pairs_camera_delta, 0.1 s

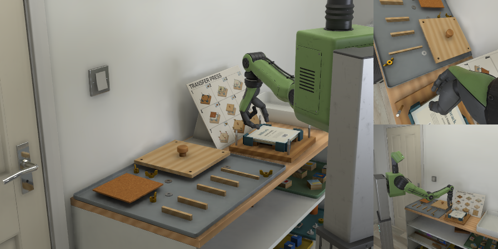R 269 -8 2027, 59 76 27, -81 55 22, 24, tips 15 27 124, 23 66 125, 6 67 125, -10 40 66. Base. Camera 766, -2 -95 -31

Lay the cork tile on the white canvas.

position x=-5 y=-2 z=-9 rotation rx=+0.1 ry=+20.2 rz=+7.3 grip=-1 thumb thumb_x=+0 thumb_y=+0 thumb_z=+0 index index_x=+0 index_y=+0 index_z=+0 middle middle_x=+0 middle_y=+0 middle_z=+0 ring ring_x=+0 ring_y=+0 ring_z=-1 | base forward=+0 left=+0 turn_left=+0.0
